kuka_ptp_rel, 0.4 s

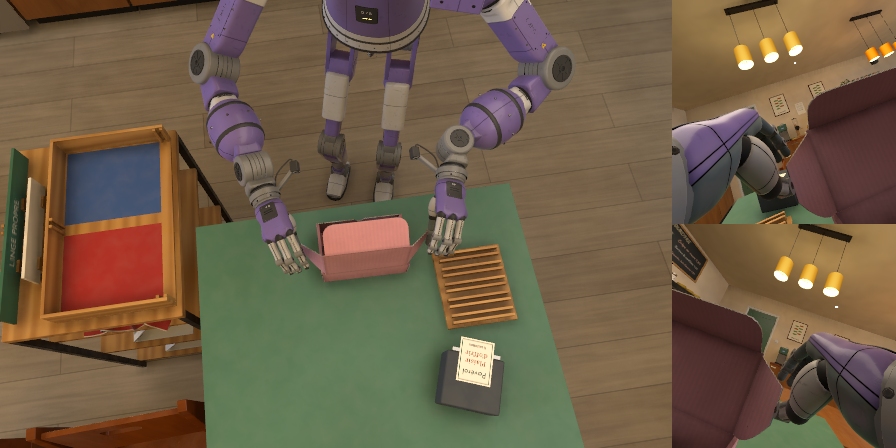R joints 54 29 -45 89 23 -9 34, 629 -26 992, 55 55 -63, 64 21 74, 31, tips 13 24 125, 21 69 125, 3 70 125, -12 70 122. L joints 27 50 -31 119 -37 -45 96, 543 233 995, 77 -10 -63, -63 -21 -74, 30, tips 13 -24 125, 21 -70 125, 5 -69 125, -12 -70 122. Torso joints 480. Base. Camera 888 125 2005, -33 -9 -94, -20 98 -2

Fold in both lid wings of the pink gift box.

R: PTP_REL {A1 -3.96, A2 -1.92, A3 3.02, A4 4.17, A5 -3.12, A6 -3.15, A7 -0.67}
R: GRIP(30.9)
R: SET_thumb({thumb_x 1.2, thumb_y 0.1, thumb_z -1.1})
L: PTP_REL {A1 1.07, A2 -2.23, A3 -2.75, A4 1.54, A5 -1.07, A6 -3.23, A7 -1.76}
L: GRIP(31.3)
L: SET_thumb({thumb_x 1.1, thumb_y 0.7, thumb_z -0.4})
